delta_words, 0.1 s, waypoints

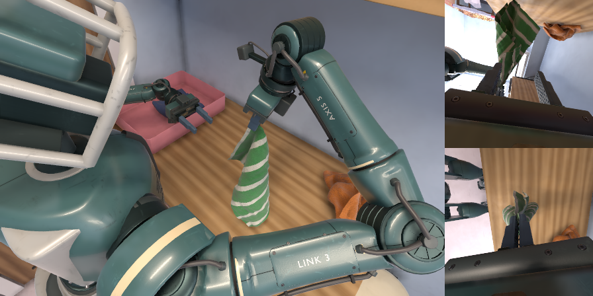R 79 346 409, -17 96 22, 56 -9 82, 4. L -60 511 595, 70 18 -69, 70 1 71, 60. Base. Camera 1475, 1 72 69, 100 -2 0

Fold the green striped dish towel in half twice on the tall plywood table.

R left 2 down 3 away 2 tipnear 3 cw 3 tipright 1 open 1 L right 0 tipaway 1 B500500500
